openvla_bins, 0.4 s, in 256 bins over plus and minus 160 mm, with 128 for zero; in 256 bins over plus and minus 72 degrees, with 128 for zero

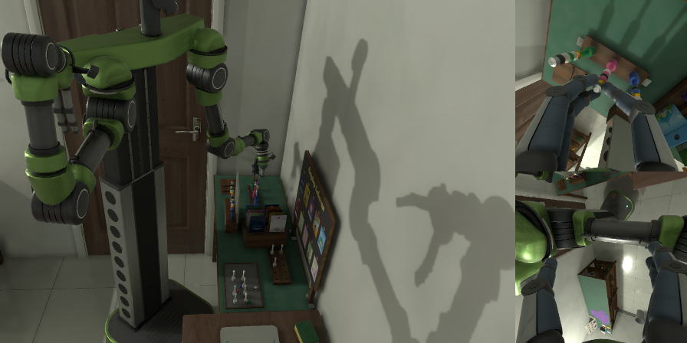R -435 -165 989, -7 50 86, 4 87 -50, 126, tips 0 -75 146, 12 74 147, -12 74 147. L -2 17 2242, -21 66 72, 44 72 -53, 3, tips 0 10 147, 12 -12 148, -12 -7 148. Base. Camera 2165, 9 -82 -56

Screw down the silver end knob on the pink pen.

128 128 128 128 128 128 255 128 128 128 128 128 128 128 128 128 125 128 129 121 188 170 0 128 128 127 128 130 127 128 126 127 128 128 128
